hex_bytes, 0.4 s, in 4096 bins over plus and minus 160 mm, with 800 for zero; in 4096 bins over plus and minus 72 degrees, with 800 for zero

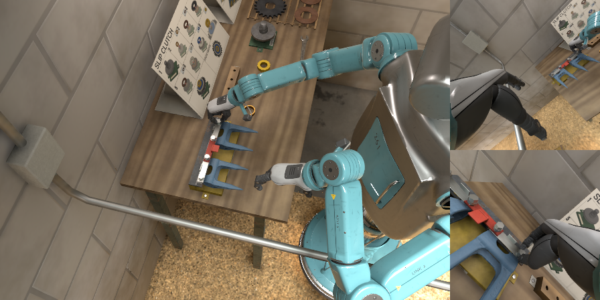R -85 1326 845, -4 100 0, -99 -4 13, 0, tips 9 37 123, 18 58 125, 7 45 63. L 98 993 433, 0 100 0, 97 0 -26, 96, tips 15 12 123, 21 -106 124, 4 -107 125. Base. Camera 2256, -4 88 48, 100 5 0

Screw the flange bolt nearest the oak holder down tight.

8038028007FC7FC896FE781A8007FA800800800800800800800800800800800800000800800800800800800800800800800800800
